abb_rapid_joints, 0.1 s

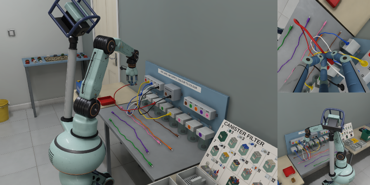R joints -31 10 97 3 55 24, 408 279 257, 7 19 -98, 99 8 9, 0, tips 0 -1 146, 10 9 145, -6 4 143. Torso joints 215. Base. Camera -397 -1257 871, 46 81 -37, 87 -49 0
MoveAbsJ [-31.3,10.2,97.2,2.6,54.8,24.1], vmax, fine, tool0;
g_MoveTo 0.0;
Set_thumb [0.0,-1.2,145.7];
Set_index [9.8,9.2,145.5];
Set_middle [-6.2,3.6,142.5];
Set_torso [215.1];
Set_base [0.0,0.0,0.0];

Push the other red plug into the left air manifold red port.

MoveAbsJ [-32.6,17.2,86.0,3.9,58.0,19.4], vmax, fine, tool0;
g_MoveTo 56.9;
Set_thumb [0.0,36.3,109.1];
Set_index [-32.5,-18.4,93.1];
Set_middle [31.7,-18.3,97.6];
